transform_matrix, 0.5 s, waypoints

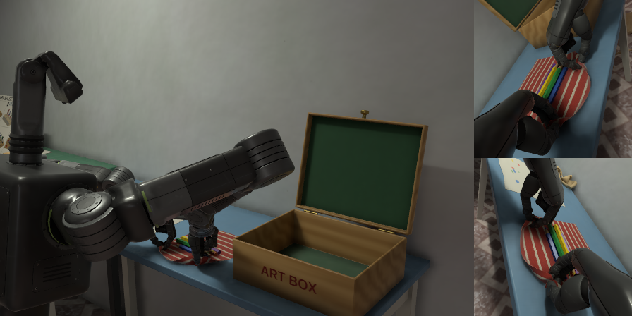R 466 -71 12, 0 0 -100, 74 67 0, 0, tips 17 48 118, 23 59 123, 6 57 122, -10 40 61, -21 40 56. L 473 88 13, 1 0 -100, -74 67 -1, 0, tips 17 -48 118, 23 -60 124, 6 -56 121, -10 -40 61, -21 -40 55. Base. Camera -420 -942 615, 75 62 -25, 63 -77 -1
right matrix: -0.672 0.740 0.002 0.466 0.740 0.672 0.000 -0.071 -0.001 0.001 -1.000 0.012; gripper: 0.000; thumb: 0.017 0.048 0.118; index: 0.023 0.059 0.123; middle: 0.006 0.057 0.122; ring: -0.010 0.040 0.061; little: -0.021 0.040 0.056
left matrix: -0.668 -0.744 0.009 0.473 -0.744 0.668 0.001 0.088 -0.006 -0.006 -1.000 0.013; gripper: 0.000; thumb: 0.017 -0.048 0.118; index: 0.023 -0.060 0.124; middle: 0.006 -0.056 0.121; ring: -0.010 -0.040 0.061; little: -0.021 -0.040 0.055
base: 0.000 0.000 0.000

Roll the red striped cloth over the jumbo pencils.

right matrix: -0.672 0.741 0.000 0.466 0.741 0.672 -0.001 -0.071 -0.001 -0.001 -1.000 0.009; gripper: 0.001; thumb: 0.016 0.040 0.122; index: 0.023 0.058 0.124; middle: 0.006 0.057 0.124; ring: -0.010 0.041 0.058; little: -0.021 0.040 0.053
left matrix: -0.668 -0.744 0.006 0.472 -0.744 0.668 0.003 0.088 -0.006 -0.003 -1.000 0.009; gripper: 0.003; thumb: 0.016 -0.040 0.123; index: 0.023 -0.059 0.124; middle: 0.006 -0.058 0.124; ring: -0.010 -0.041 0.059; little: -0.021 -0.041 0.053
